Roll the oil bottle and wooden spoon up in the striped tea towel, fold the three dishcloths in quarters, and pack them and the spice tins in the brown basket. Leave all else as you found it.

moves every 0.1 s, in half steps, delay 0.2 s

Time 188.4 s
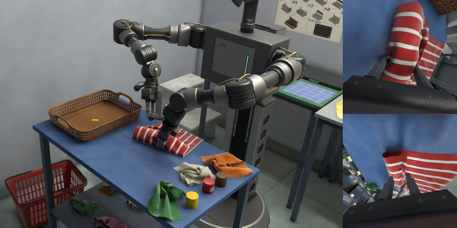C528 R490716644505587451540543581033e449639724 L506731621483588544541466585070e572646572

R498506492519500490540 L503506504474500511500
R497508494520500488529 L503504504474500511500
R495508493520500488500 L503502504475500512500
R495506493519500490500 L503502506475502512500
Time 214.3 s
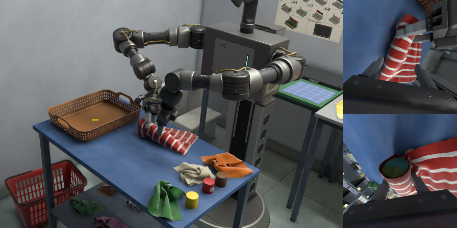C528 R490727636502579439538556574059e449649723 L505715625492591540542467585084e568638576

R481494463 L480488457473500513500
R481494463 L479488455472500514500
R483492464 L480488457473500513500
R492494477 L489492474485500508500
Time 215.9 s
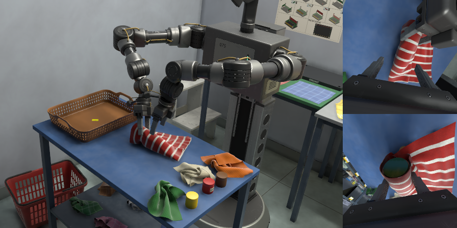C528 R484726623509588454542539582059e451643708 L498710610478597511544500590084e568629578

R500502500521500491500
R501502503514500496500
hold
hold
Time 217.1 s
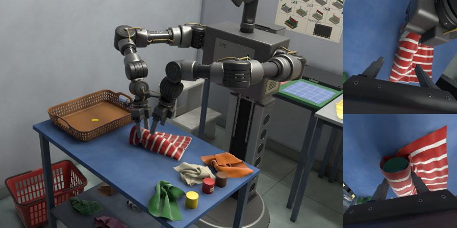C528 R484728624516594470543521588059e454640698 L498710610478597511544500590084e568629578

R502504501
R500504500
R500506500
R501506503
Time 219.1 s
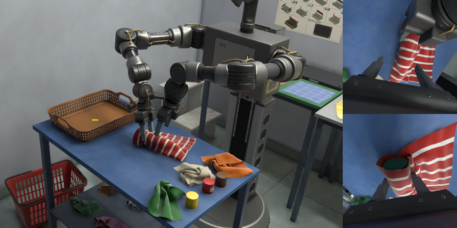C528 R489730621516594470543520588059e455642695 L503710607478597510544500590084e571629574

L507500495
R503498499
hold
L502498501
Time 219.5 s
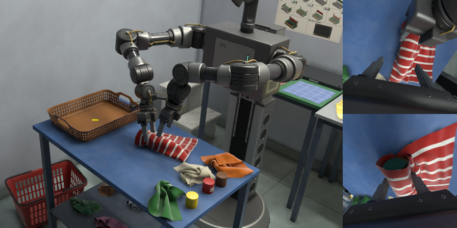C528 R491730620516594470543520588059e456642693 L505711606478597511544500590084e573629572

L502498501
R503500499500500500513
hold
R500500500
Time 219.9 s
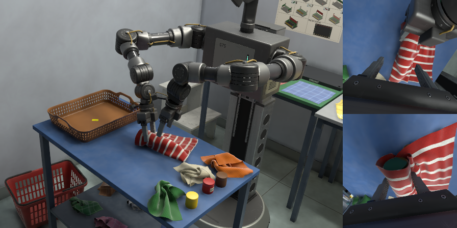C528 R491730620516594470543520588059e456642693 L505710606478597511544500590084e573629572

hold
hold
R499498502
R499494502
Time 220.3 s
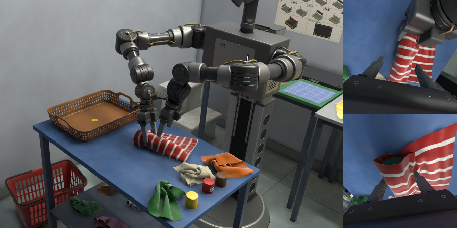C528 R491730620516594470543520588072e456642693 L505710606478597511544500590084e573629572

R498486504
R498478508
R493466512
R491454516
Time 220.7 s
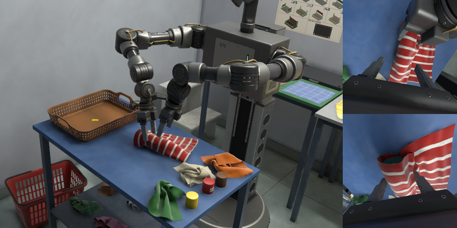C528 R491728621516594470543520588072e456641693 L505710606478597511544500590084e573629572

R494464511
hold
hold
hold
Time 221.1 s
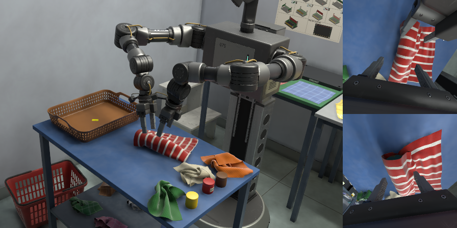C528 R490721623516594470543521588072e454636697 L505710606478597511544500590084e573629572

R491492518509500496460
R478484536521500491460
R473480542525500488460e504468502
R476484541525500488500
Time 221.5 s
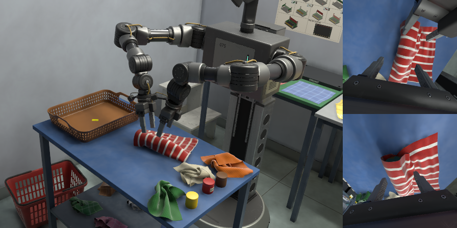C528 R488720625518595475543515589072e454635697 L505710606478597511544500590084e573629572

R483498541515500492460
R489518542505500498460
R490530544500500500471
R491528543
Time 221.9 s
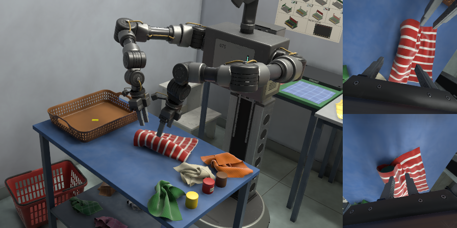C528 R484719634525596488544500590021e454631699 L505710606478597511544500590084e573629572

R498528524
R510528503
R514528491
R514528491
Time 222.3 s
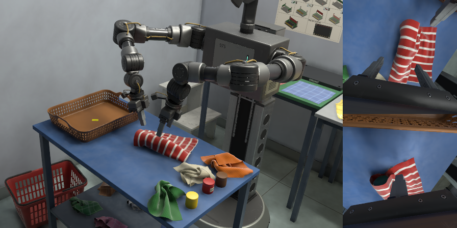C528 R483725641525596487544501590000e452635706 L505710607478597510544500590084e573629572

R509516496
hold
hold
R500500500
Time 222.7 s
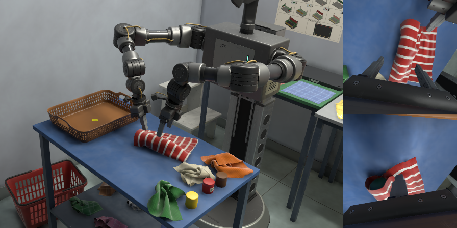C528 R485729640525596487544500590000e452639703 L505710606478597511544500590084e573629572

R500502500
R501510507502500501500
R500516513504500505500
R499520515503502506500
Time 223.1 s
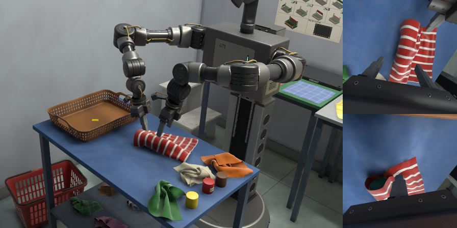C528 R485730640525596487544500590000e452639703 L505710606478597511544500590084e573629572

R499520515503500506500
R499520515503500506500
R500518516502500505500
R501512510
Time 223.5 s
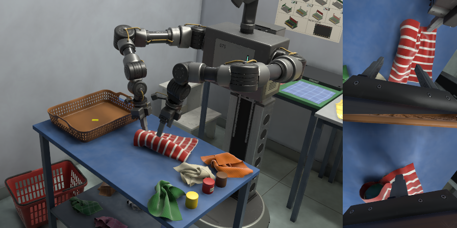C528 R485734643520597490544500590000e452641703 L505710606478597511544500590084e573629572

hold
hold
hold
hold
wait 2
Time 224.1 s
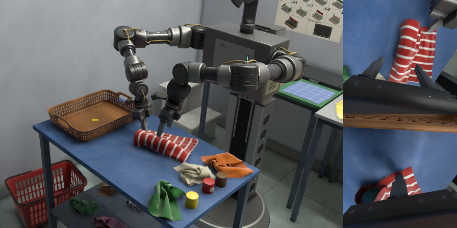C528 R485736645519598491544500590000e452642703 L505710606478597511544500590084e573629572

R500500500
R500502500
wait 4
R505500498
R511500497
R514500494
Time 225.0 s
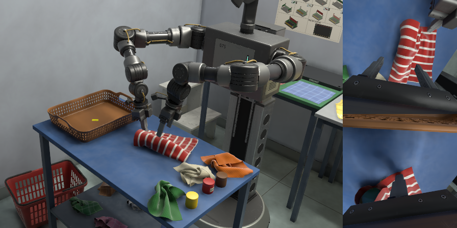C528 R485736645519598491544500590000e452642703 L505710606478597511544500590084e573629572

R517500493
R518500492
R518502492
R517502493
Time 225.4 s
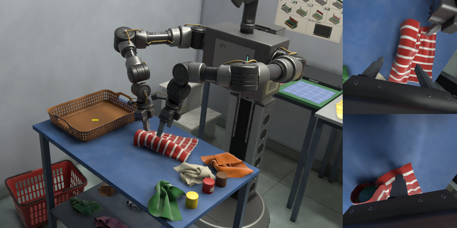C528 R488737644519598491544500590000e453642701 L505710606478597511544500590084e573629572

R517502493
R517502493
R517500493
R518500492
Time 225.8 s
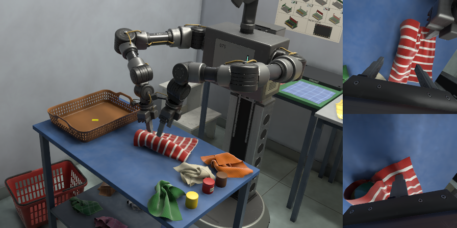C528 R492737642519598491544500590000e454643699 L505710606478597511544500590084e573629572

R518500492
R513502493
R505500498
hold
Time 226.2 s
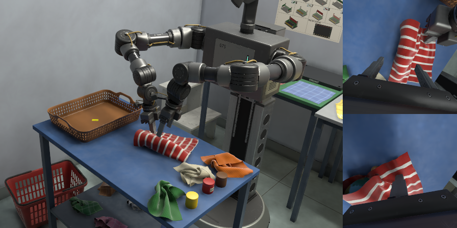C528 R495737640519598491544500590000e455644696 L505710606478597511544500590084e573629572

R500500500
hold
R497496501
R491488504
R481486506501500503500
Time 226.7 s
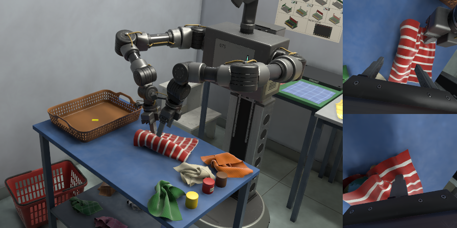C528 R496737640519598491544500590000e455644695 L505710606478597511544500590084e573629572

R468492508504500505500
R460496510505500507500
R459498510504500509500
R468502510503500506500
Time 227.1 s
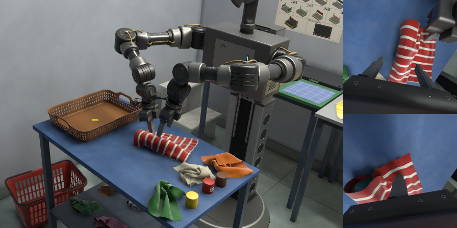C528 R492735641517598492544500590000e454642697 L505710606478597511544500590084e573629572

R483510507503500504500
R495512504
R502508501
hold
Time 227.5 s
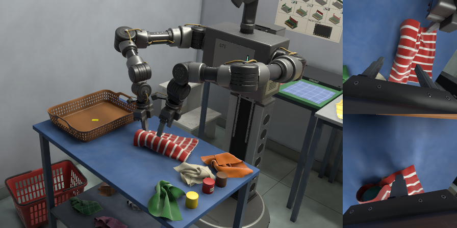C528 R485736643513599494544499590000e454641698 L505710606478597511544500590084e573629572

R500500500
hold
hold
R500502500
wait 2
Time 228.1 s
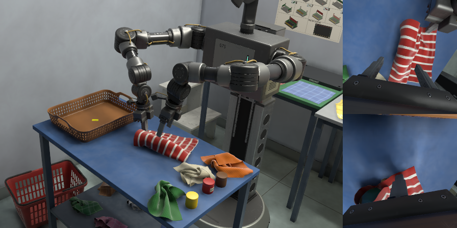C528 R485737643512599495544499590000e454642698 L505710606478597511544500590084e573629572

R503502499
hold
R500502500
hold
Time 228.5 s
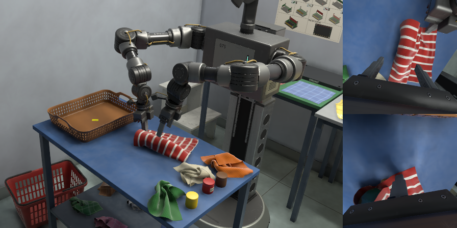C528 R485738643512599494544499590000e454642697 L505710606478597511544500590084e573629572

hold
R503502499
R509502496
R513502493
R515504492
R515504492
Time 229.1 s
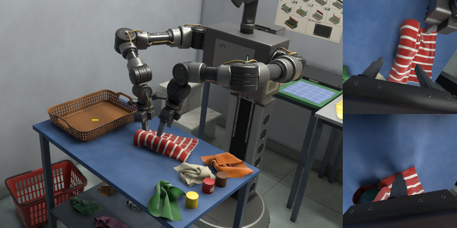C528 R486738643512599494544500590000e454642697 L505710606478597511544500590084e573629572

R518504492
R518504492
R517504493
R515504492
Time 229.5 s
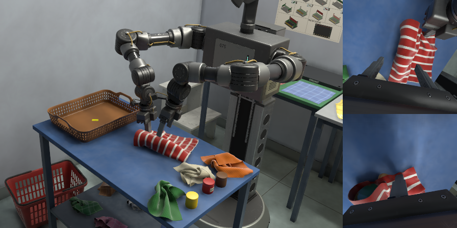C528 R489738641512599495544500590000e455643694 L505710606478597510544500590084e573629572

R516504491
R518504492
R517504493
R514504494
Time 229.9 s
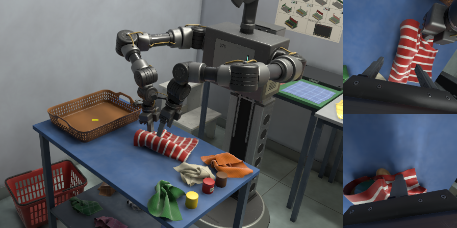C528 R492738639512599494544500590000e456643692 L505710606478597510544500590084e573629572

hold
hold
hold
R498488504
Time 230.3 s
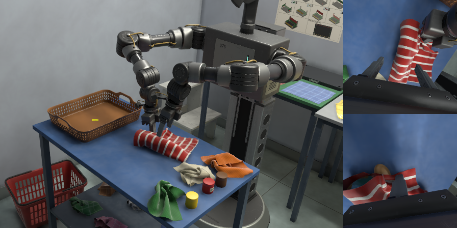C528 R494738638512599494544500590000e457644690 L505710606478597511544500590084e573629572

R494478506498500499500
R481478506497500494500
R469484504495500488500
R462488502493500487500
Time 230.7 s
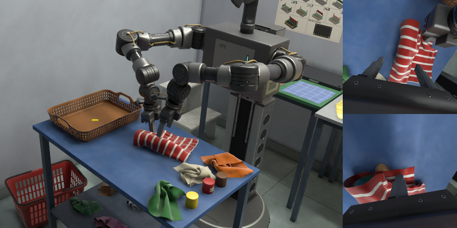C528 R494735639513599494544500590000e456642691 L505710606478597511544500590084e573629572

R463490501492500489500
R471494491495500493500
R478498481
R484502475
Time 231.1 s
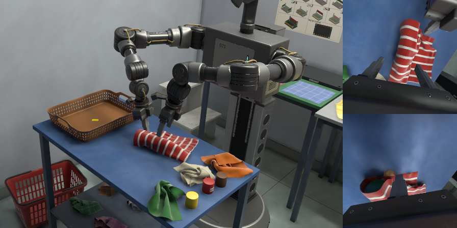C528 R486732639521597489544500590000e453642700 L505710606478597511544500590084e573629572

R488504475
R497514480
R505522487
R506516494
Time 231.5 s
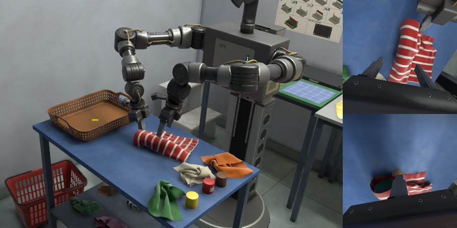C528 R482733634522597489544500590000e454642698 L505710606478597511544500590084e573629572

hold
hold
hold
hold
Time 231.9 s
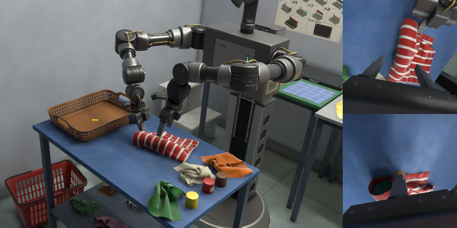C528 R483735633522597489544501590000e455644696 L505710606478597510544500590084e573629572

hold
R502502501
hold
hold
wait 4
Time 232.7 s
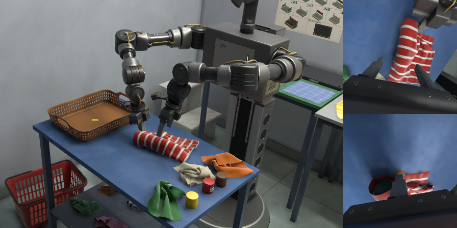C528 R483735633522597488544501590000e454644696 L505710606478597511544500590084e573629572

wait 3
R495504504
R490502506
R486502509
R486502509
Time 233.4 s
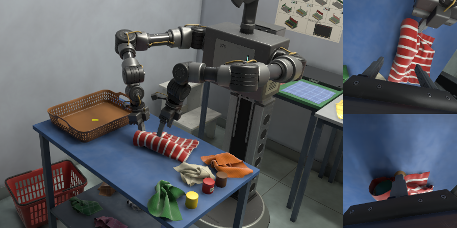C528 R483735633522597488544501590000e454644696 L505710606478597511544500590084e573629572

R486502509
R486502509
R486502509
R487500507
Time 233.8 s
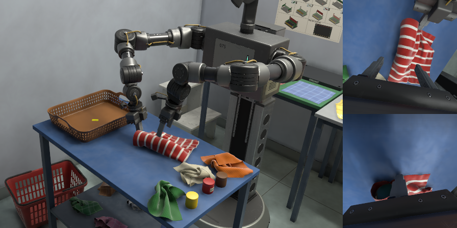C528 R480736635522597489544500590000e454644698 L505710606478597511544500590084e573629572

R486500506
R486502506
R487502507
R487502507
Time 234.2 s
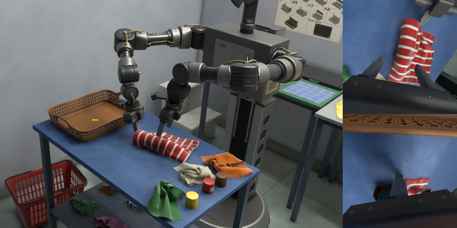C528 R477736637522597489544500590000e453644700 L505710606478597511544500590084e573629572

R491500504
hold
hold
R497490501500500500540 L491506529502506501460
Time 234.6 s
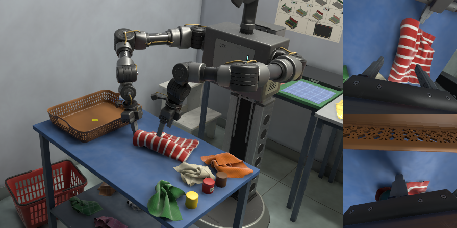C528 R474736638522597489544500590000e453644702 L505710606478597511544500590084e573629572

R495480502500500500540 L482510559501512503460
R494476503500500500540 L479512573501514503460
R494476503500500500540 L478510570501514503460
R495476502 L479510568501514503460
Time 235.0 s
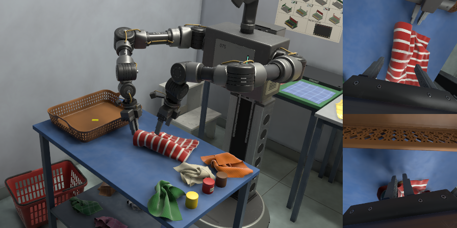C528 R474734638522597489544500590023e452643702 L503712614478597512549500587075e571630575

R493476501 L480512567503512504473
R486476501498500495500 L483520557502512501500
R476474498496500491500 L486528547500510500500
R471472498497500489500 L488530543500510500500
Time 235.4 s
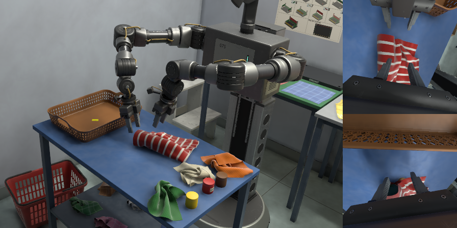C528 R472729638522597489544500590056e452640703 L499715629477596516558500582044e563633583

R471472498497500489500 L489530542502510501500e480514528
R473472499494500490500 L490532540500508500500
R473472499494500490500 L490530540499508502500
R473474499496500491500 L486530543499510502500
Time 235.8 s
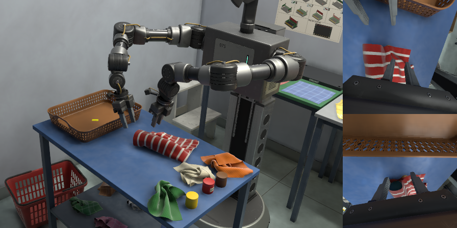C528 R466723638530594486544500590056e451637706 L496721638479596518564500577026e558637590

R474474497496500491500 L488530539500508500500
R485484499 L494530524
R496494500499500497500 L498528508500502500500
L498526504
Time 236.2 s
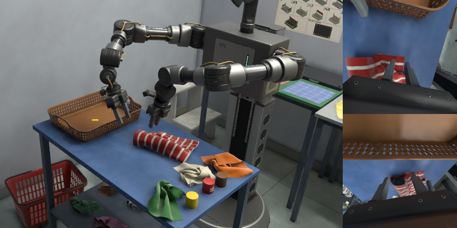C528 R460717638536591482544500590056e451635708 L493728647480596518568500573026e554642597

L497524501
L499526502
L497526501
L499516502
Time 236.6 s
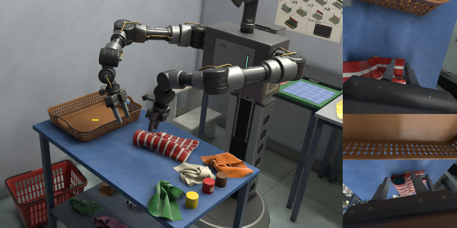C528 R460717638537591482544500590056e451635708 L493734647480596519569500573026e553646600

R500498500
hold
hold
hold
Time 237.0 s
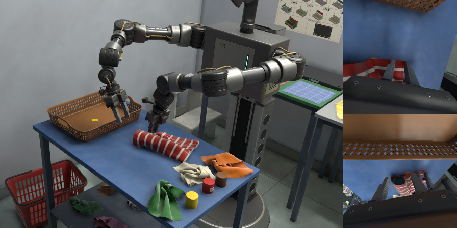C528 R460717638537591482544500590056e451635708 L493737648480596519569500573026e553648600

L500502500
L500504500
L500504500
L500504500
L500504500
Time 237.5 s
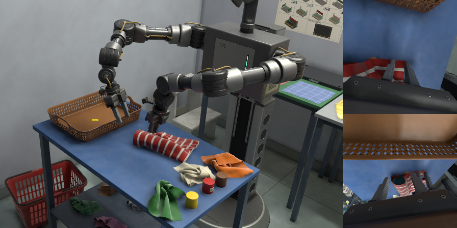C528 R460717638537591482544500590056e451635708 L493737648480596519569500573026e553649600

hold
hold
L500504500500500500497
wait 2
L501506498500500500497
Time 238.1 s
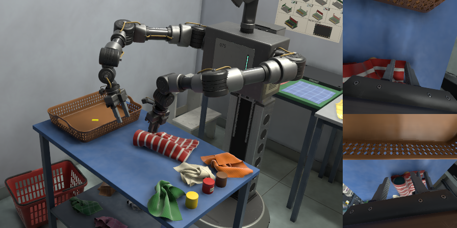C528 R460717638537591482544500590056e451635708 L493737648480596519569500573024e553649601

hold
L501504498500500500497
hold
L500504500500500500497
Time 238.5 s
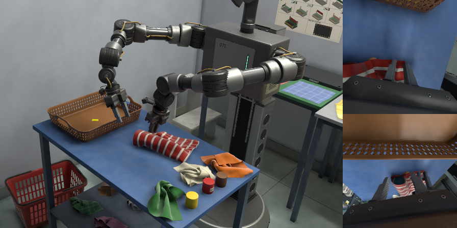C528 R460716638537591482544500590056e451635708 L493737648480596519569500573018e553649600

hold
L501506498500500500497
hold
L499504497500500500497
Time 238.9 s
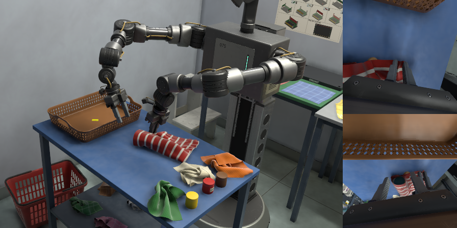C528 R460717638537591482544500590056e451635708 L493737648480596519569500573013e553649600

hold
L500504500500498500497
L500506500
L500504500500500500497
